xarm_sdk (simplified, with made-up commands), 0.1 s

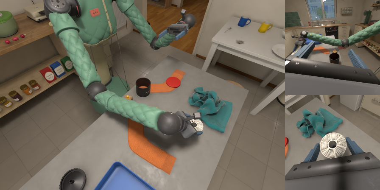R 1046 -271 111, 38 67 -64, 87 -50 -1, 83. L 695 28 307, -9 -99 -7, -95 11 -28, 110. Camera 1042 -668 729, -38 49 -78, 79 61 0
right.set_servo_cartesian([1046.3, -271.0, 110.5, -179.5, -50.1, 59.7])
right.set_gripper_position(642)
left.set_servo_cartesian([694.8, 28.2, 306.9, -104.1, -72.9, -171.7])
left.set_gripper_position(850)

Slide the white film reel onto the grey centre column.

right.set_servo_cartesian([1046.7, -270.1, 86.5, -179.4, -50.1, 59.7])
right.set_gripper_position(596)
left.set_servo_cartesian([695.0, 28.2, 306.8, -103.9, -72.9, -171.8])
